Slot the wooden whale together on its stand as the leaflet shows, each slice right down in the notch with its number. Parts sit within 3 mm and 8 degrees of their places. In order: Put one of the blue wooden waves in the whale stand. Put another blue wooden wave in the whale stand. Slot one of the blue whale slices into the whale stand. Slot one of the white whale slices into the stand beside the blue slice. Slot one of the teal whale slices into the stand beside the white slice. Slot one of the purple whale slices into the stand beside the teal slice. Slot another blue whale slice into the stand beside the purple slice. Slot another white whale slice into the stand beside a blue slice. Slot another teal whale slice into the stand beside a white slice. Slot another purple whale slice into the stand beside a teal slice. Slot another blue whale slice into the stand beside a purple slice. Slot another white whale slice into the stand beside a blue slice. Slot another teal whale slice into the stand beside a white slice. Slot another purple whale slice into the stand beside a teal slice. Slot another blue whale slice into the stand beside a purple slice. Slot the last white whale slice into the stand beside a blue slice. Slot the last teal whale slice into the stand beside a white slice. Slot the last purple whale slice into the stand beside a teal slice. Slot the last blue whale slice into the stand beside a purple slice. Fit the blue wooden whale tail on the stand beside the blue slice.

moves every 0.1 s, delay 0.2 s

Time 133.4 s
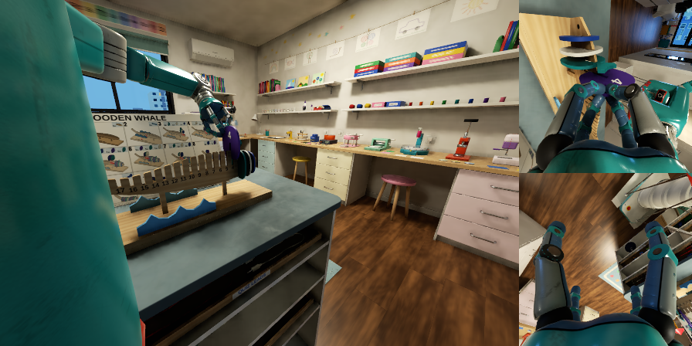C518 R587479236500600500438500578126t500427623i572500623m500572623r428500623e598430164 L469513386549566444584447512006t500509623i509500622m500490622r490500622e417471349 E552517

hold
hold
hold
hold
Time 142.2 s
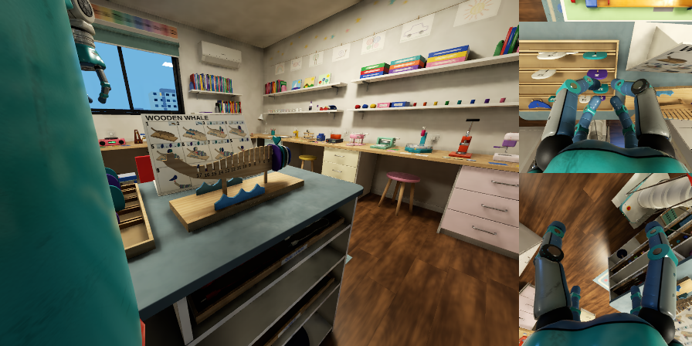C518 R587479236500600500438500578126t500427623i572500623m500572623r428500623e599430164 L379487384500600500511500599025t500520623i519500623m500481623r481500623e392437313 E552517

B428500499
B426500499
B427501499
B428501499
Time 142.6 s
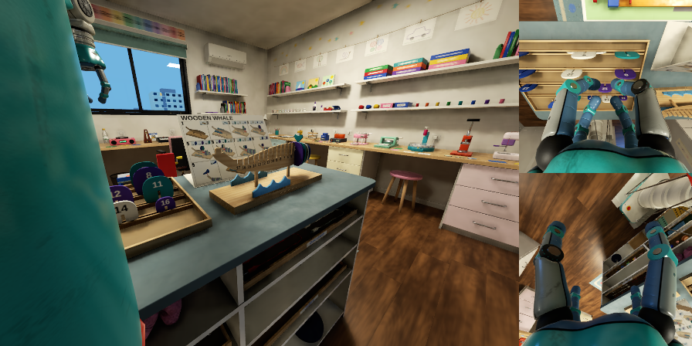C518 R587479236500600500438500578126t500427623i572500623m500572623r428500623e599430164 L379487384500600500511500599025t500520623i519500623m500481623r481500623e392437313 E552517

L501499501 B429500501
B430500501
B433500501
B436500501
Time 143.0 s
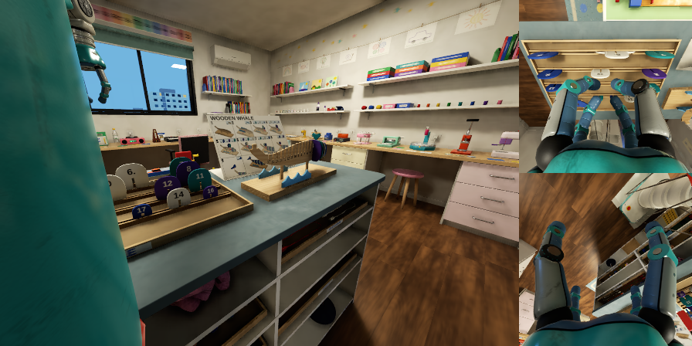C518 R587479236500600500438500578126t500427623i572500623m500572623r428500623e599430164 L379487384500600500511500599025t500520623i519500623m500481623r481500623e392437313 E552517

B441500501
B445500501
B450500501
B455500501
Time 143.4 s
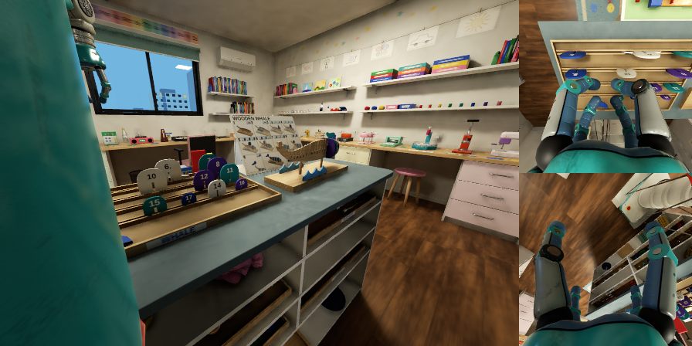C518 R587479236500600500438500578126t500427623i572500623m500572623r428500623e599430164 L379487384500600500511500599025t500520623i519500623m500481623r481500623e392437313 E552517

B461500501
B468500501
B475500501
B481500501
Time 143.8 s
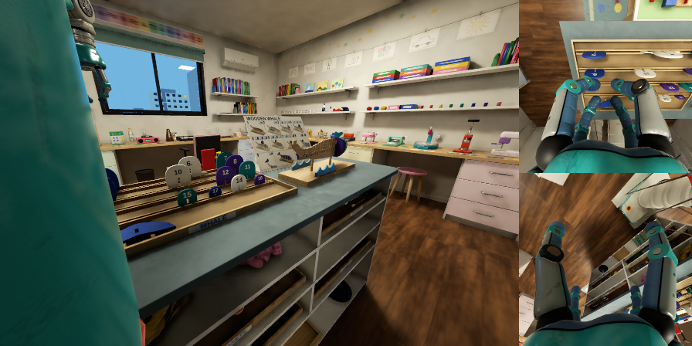C518 R587479236500600500438500578126t500427623i572500623m500572623r428500623e599430165 L379487384501600500511500599025t500520623i519500623m500481623r481500623e393437313 E552517

B489500501
hold
hold
hold
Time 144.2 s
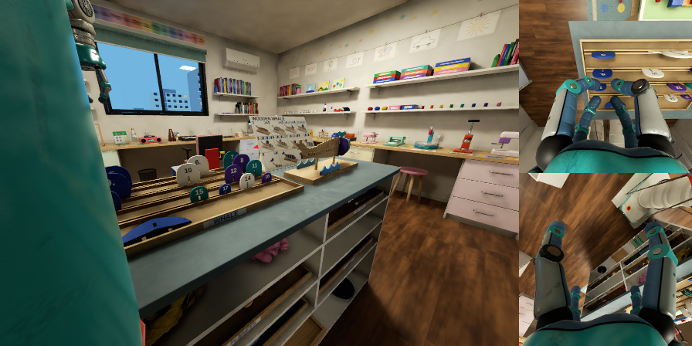C518 R587479236500600500438500578126t500427623i572500623m500572623r428500623e599430164 L379487384501600500511500599025t500520623i519500623m500481623r481500623e393437313 E552517

hold
L499500499 B500500500
L499509499
L499520498
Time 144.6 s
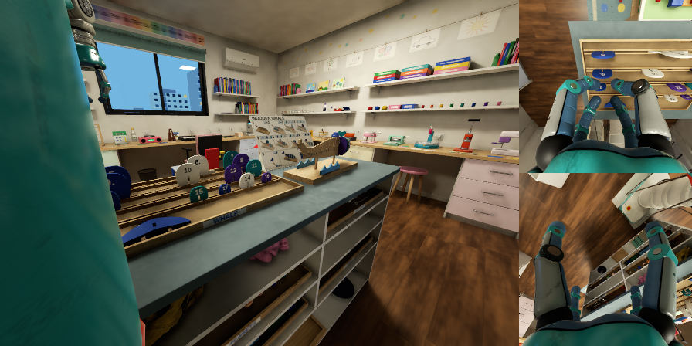C518 R587479236500600500438500578126t500427623i572500623m500572623r428500623e599430164 L379487384500600500511500599025t500520623i519500623m500481623r481500623e392437313 E552517

L499532498
L498541497
L497547496
L498550496500499500500
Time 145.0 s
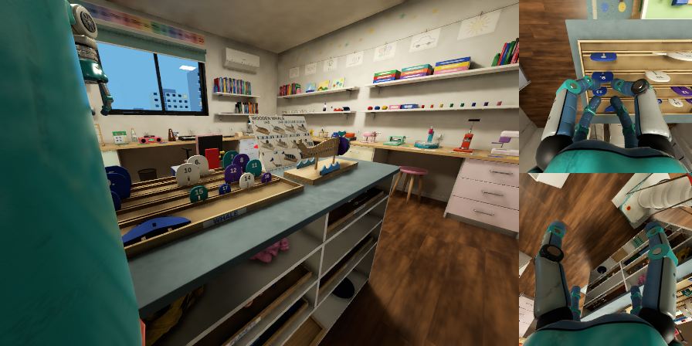C518 R587479236500600500438500578126t500427623i572500623m500572623r428500623e599430164 L378500383500600500511500599025t500520623i519500623m500481623r481500623e391438312 E552517

L498546497
L498539498
L499528498
L500518498
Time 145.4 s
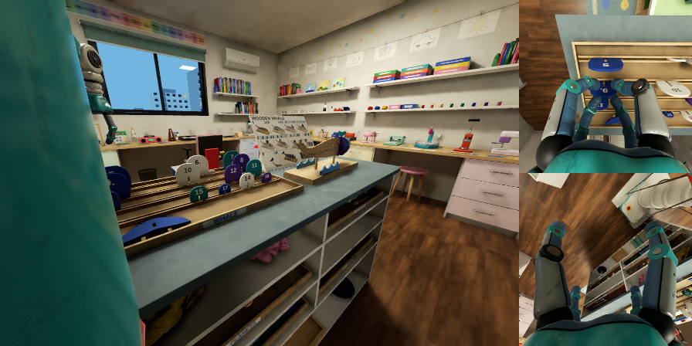C518 R587479236500600500438500578126t500427623i572500623m500572623r428500623e599430164 L377521382500600500510500599025t500520623i519500623m500481623r481500623e391442316 E552517

L500508499
hold
L499499500
hold
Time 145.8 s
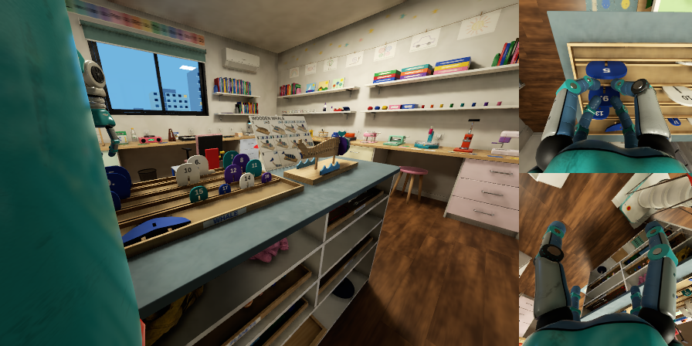C518 R587479236500600500438500578126t500427623i572500623m500572623r428500623e599430164 L377526381500600500510500599025t500520623i519500623m500481623r481500623e391443317 E552517

hold
hold
hold
L499498499
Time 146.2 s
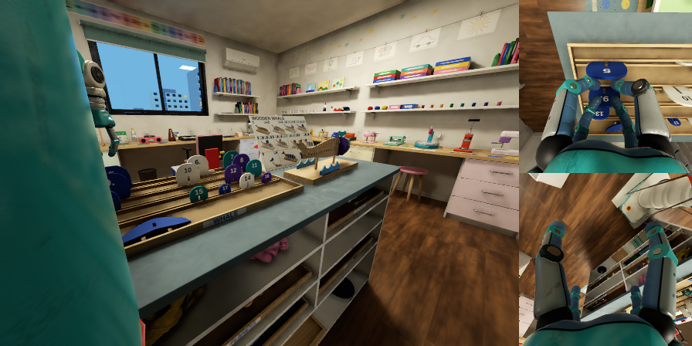C518 R587479236500600500438500578126t500427623i572500623m500572623r428500623e599430164 L377526381500600500510500599025t500520623i519500623m500481623r481500623e391443317 E552517

hold
L499499500
hold
hold
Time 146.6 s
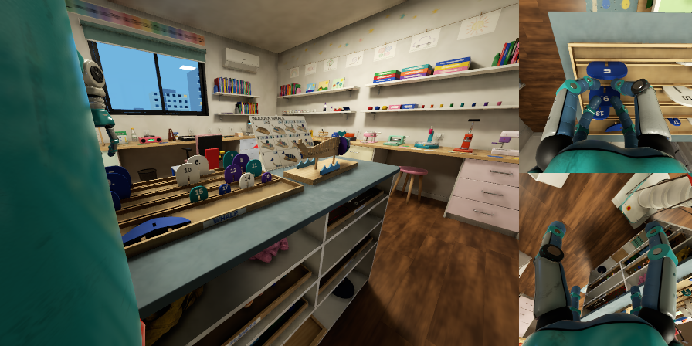C518 R587479236500600500438500578126t500427623i572500623m500572623r428500623e599430164 L377525381500600500510500599025t500520623i519500623m500481623r481500623e391443317 E552517

hold
hold
hold
L500506501
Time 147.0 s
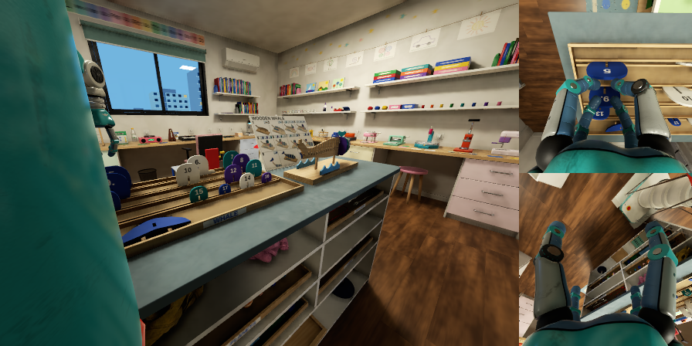C518 R587479236500600500438500578126t500427623i572500623m500572623r428500623e599430164 L377526381500600500510500599025t500519623i519500623m500481623r481500623e391443317 E552517

L500514502
L500519503501500500500
L500519502t500497500i498500501m500502500r503500500
L501515500t500495498i495500498m500506497r505500498
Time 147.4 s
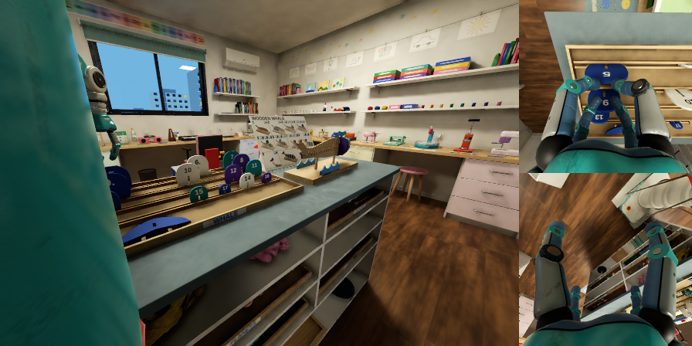C518 R587479236500600500438500578126t500427623i572500623m500572623r428500623e599430164 L377531382500600500511500599025t500520623i519500623m500481623r481500623e391445319 E552517

L500511500t500498500i498500500m500502500r502500500
L499505500
hold
L500499499
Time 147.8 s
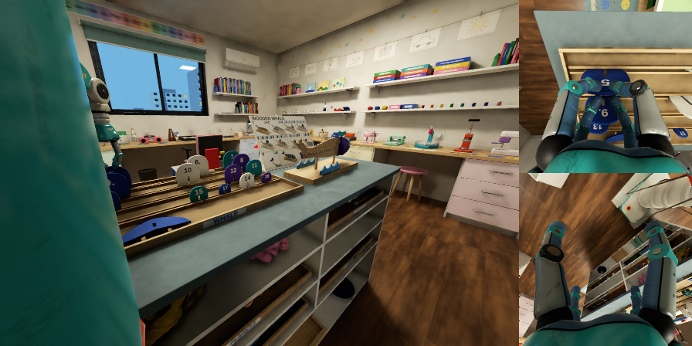C518 R587479236500600500438500578126t500427623i572500623m500572623r428500623e599430164 L377536382500600500510499599019t500517623i517500623m500484623r483500623e392446321 E552517

Lt500494500i496500500m500505500r504500500
hold
Lt500494500i495500500m500505500r505500500
Lt500494500i495500500m500506500r505500500
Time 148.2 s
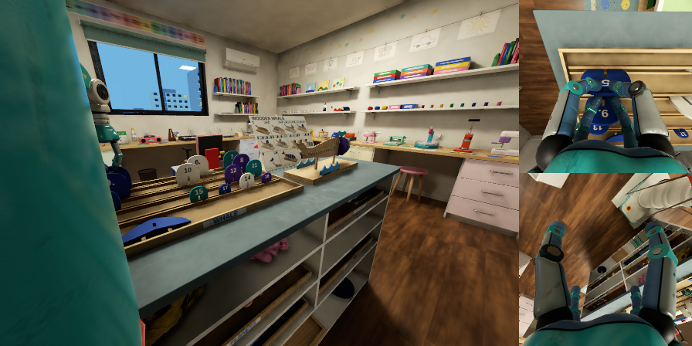C518 R587479236500600500438500578126t500427623i572500623m500572623r428500623e599430164 L377536382500600501510499599013t500513624i515500623m500486623r485500623e392446321 E552517

Lt500499499i495500500m500501499r505500500
Lt500498499i499500500m500503499r501500500
Lt500491495i490500494m500512493r511500494
Lt500484491i481500488m500521487r520500487
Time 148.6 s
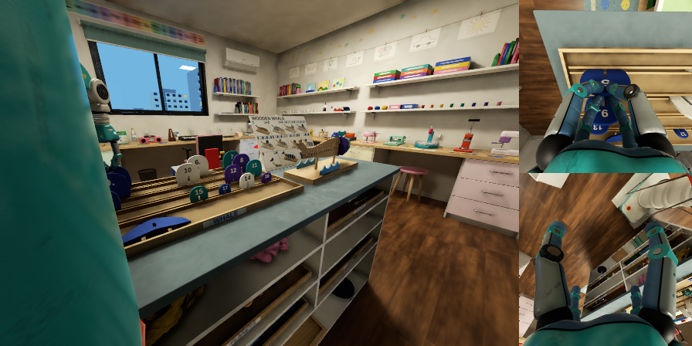C518 R587479236500600500438500578126t500427623i572500623m500572623r428500623e599430164 L377536382500600501510499599010t500511624i512500624m500488624r487500624e392446321 E552517

L500499500t500480488i476500483m500527482r525500482
Lm500525483r524500483
hold
Lt500483489i478500485
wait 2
L500489500e496499494
L501477500
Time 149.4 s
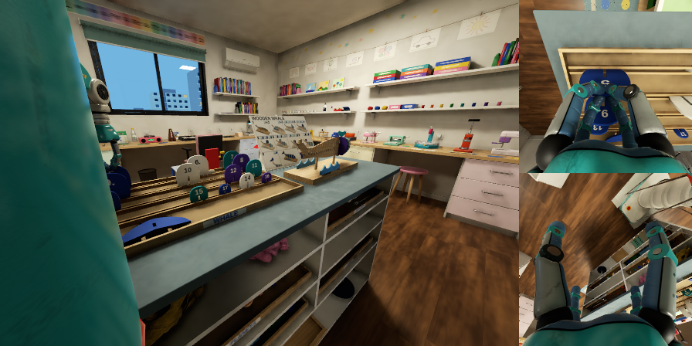C518 R587479236500600500438500578126t500427623i572500623m500572623r428500623e599430164 L377536382500600501510499599005t500509623i509500622m500490623r489500622e392446321 E552517

L506464500
L514456501500499500500
L526452503500492500500
L536453504499484500500
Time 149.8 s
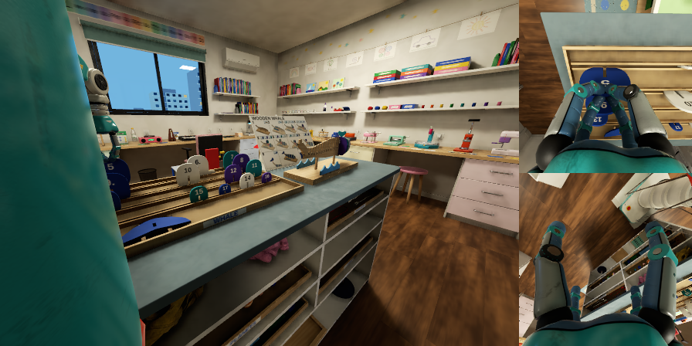C518 R587479236500600500438500578126t500427623i572500623m500572623r428500623e599430164 L379525383500600501510499599005t500509623i509500622m500490623r489500622e391442316 E552517

L547462506499479500500
L554474507500478500500
L560482508500477500500
L560486508500477499500e509505516
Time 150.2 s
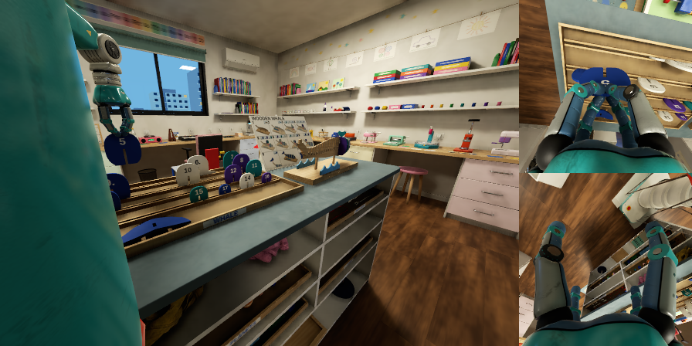C518 R587479236500600500438500578126t500427623i572500623m500572623r428500623e599430164 L397508385500600501486499599005t500509623i509500622m500490623r489500622e394437315 E552517

L561488508499477499500
L561487508500476499500
L561487508500476500500
L561487508500476500500
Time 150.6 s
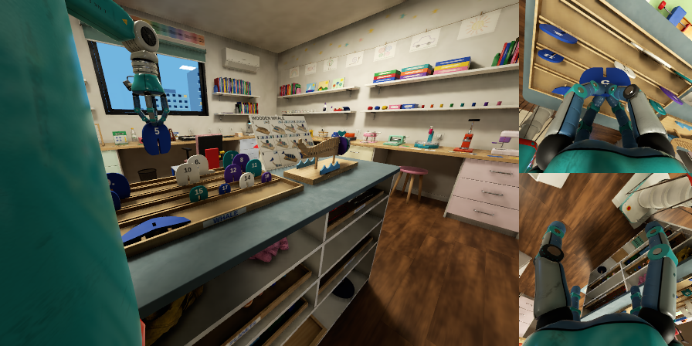C518 R587478236500600500438500578126t500427623i572500623m500572623r428500623e598430164 L423502389500600500454500589005t500509623i509500622m500490623r489500622e398440323 E552517

L561487509500476499500
L560487509500477499500e527547542
L561487509500477499500e540546542
L563486509500477499500
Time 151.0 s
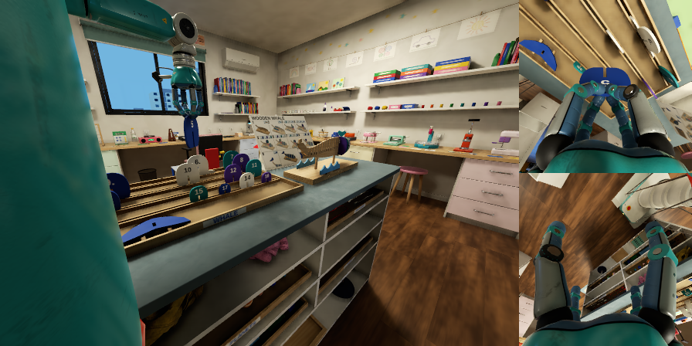C518 R587478236500600500438500578126t500427623i572500623m500572623r428500623e598430164 L449497393500600500427500568005t500509623i509500622m500490623r490500622e406456339 E552517

L561488508500476500500e556517527
L561487507500477500500e557498518
L560486507501477500500e557486511
L557487507501478500500e556482505
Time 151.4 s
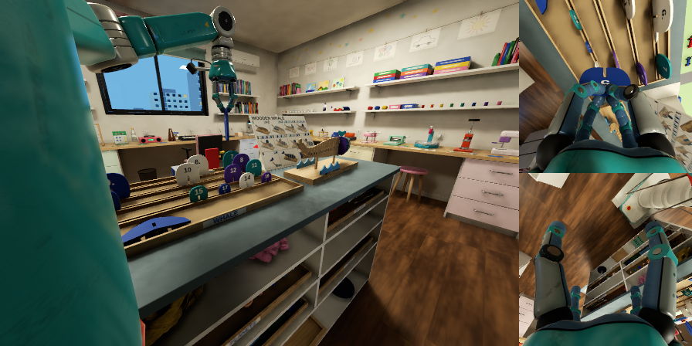C518 R587479236500600500438500578126t500427623i572500623m500572623r428500623e598430164 L476492397500600500408500539005t500509623i509500622m500490623r490500622e430464352 E552517

L548488506501482499500e549486501
L537490505501486499500
L520494502500492500500
hold
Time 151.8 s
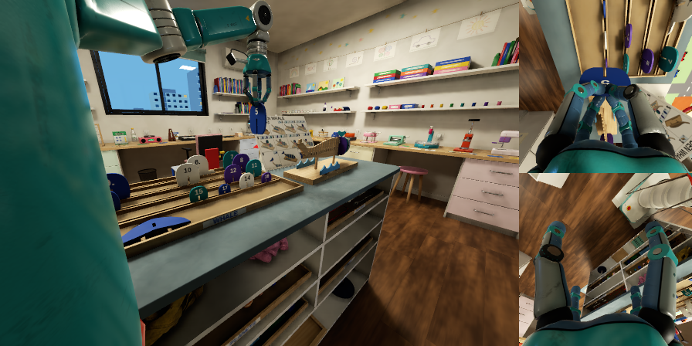C518 R587479236500600500438500578126t500427623i572500623m500572623r428500623e598430164 L498488401500600500401500510005t500509623i509500622m500490623r490500622e452459353 E552517

hold
hold
hold
Lt500482488m499524484
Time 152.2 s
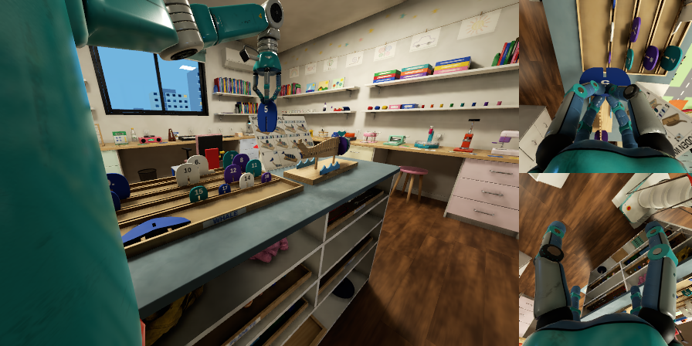C518 R587479236500600500438500578126t500427623i572500623m500572623r428500623e599430164 L502487401499600500400499505005t500509623i509500622m500490623r490500622e454458353 E552517

B504500500
B512500500
B521500500
L503501502500500500500 B529500500
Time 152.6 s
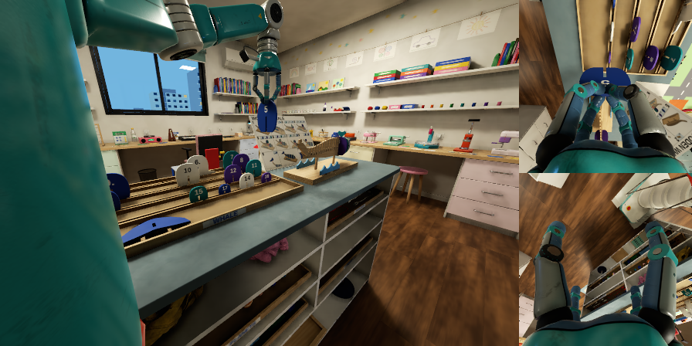C518 R587479236500600500438500578126t500427623i572500623m500572623r428500623e600430165 L502487401500600500400500505005t500508623i509500622m500490623r490500622e456458354 E552517

L501500501 B538500500
L500499500 B545500500
B552500499
B557500499
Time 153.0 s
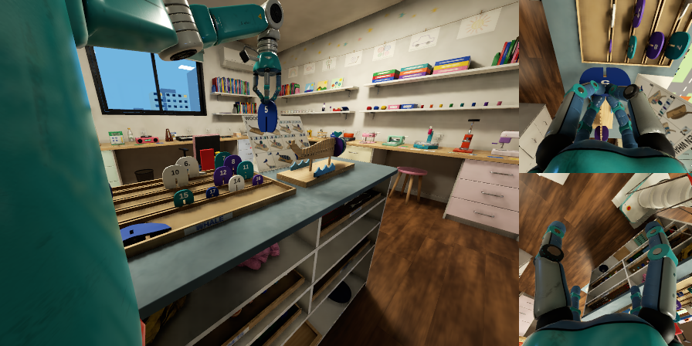C518 R587479236500600500438500578126t500427623i572500623m500572623r428500623e601430166 L502487401500600501400500505005t500508623i509500622m500490623r490500622e456459355 E552517

B563500499
B566500499
B569500499
B571500499
